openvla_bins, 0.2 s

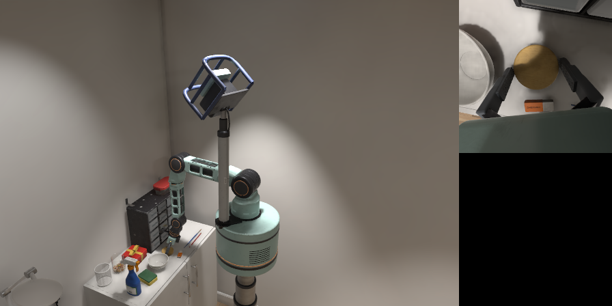R -389 612 1967, -36 86 36, 7 -35 93, 80. Camera 2107, 0 -93 -36

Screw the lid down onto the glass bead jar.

128 129 128 128 128 128 127
